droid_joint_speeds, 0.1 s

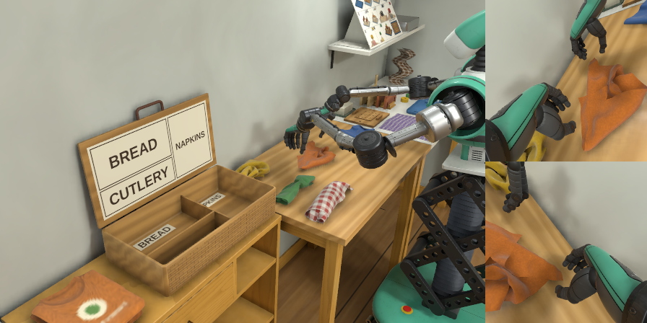R joints 69 17 -70 64 47 -53 26, 652 -25 855, 1 1 -100, 93 37 2, 42, tips 15 18 124, 21 76 126, 4 76 125, -12 76 122, -28 78 109. L joints 60 42 -57 81 67 -53 -4, 614 175 874, 2 -3 -100, -82 56 -3, 31, tips 15 -24 124, 21 -70 126, 4 -69 125, -13 -70 122, -27 -72 109. Torso joints 271. Base. Camera -218 1688 1712, 53 -71 -46, -80 -59 0

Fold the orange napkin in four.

[0.00, -0.03, 0.00, -0.06, 0.00, 0.02, -0.02, 0.56, 0.000, 0.000, 0.000, 0.000, 0.000, 0.000, 0.000, 0.000, 0.000, 0.000, 0.000, 0.000, 0.000, 0.000, 0.000, 0.11, -0.39, -0.12, -0.25, -0.58, -0.15, 0.79, 0.68, 0.000, 0.000, 0.000, 0.000, 0.000, 0.000, 0.000, 0.000, 0.000, 0.000, 0.000, 0.000, 0.000, 0.000, 0.000, 0.000, 0.000, 0.000, 0.00]
